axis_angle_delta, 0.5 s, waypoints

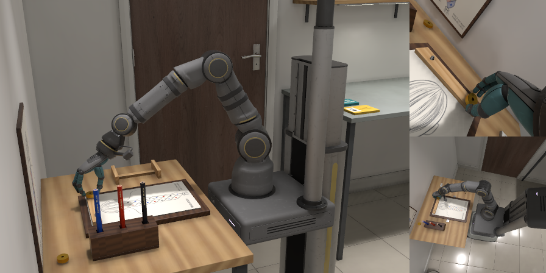R 555 -49 50, 6 0 -100, 100 7 6, 27, tips 13 20 104, 18 59 105, 4 59 105. Base. Camera 639 1172 613, -32 -89 -32, -94 34 -1

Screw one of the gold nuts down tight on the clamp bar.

position: 0.0 0.1 -0.3; rotation: 0.56 -0.14 0.82 0.6; gripper: 1.1; thumb: 0.1 1.3 -0.3; index: 0.0 -1.1 -0.2; middle: 0.0 -0.7 -0.1
base: 0.0 0.0 0.0
